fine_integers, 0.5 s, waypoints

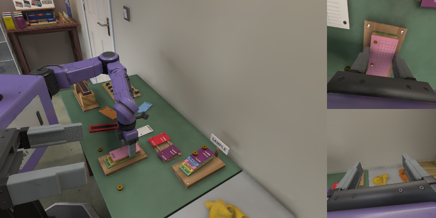R 427 -296 489, 93 36 -7, 36 -91 20, 94. L 416 122 51, 0 0 -100, 54 -84 0, 53. Base. Camera 541 -493 708, 1 81 -59, 100 1 4
42660,-29577,48865,-21331,-6235,-20643,9400,41595,12155,5081,30135,8773,-44,5336,0,0,0

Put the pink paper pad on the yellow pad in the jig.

42670,-29582,48858,-21329,-6235,-20646,9400,41613,12126,3987,30123,8765,-41,5028,22,0,4
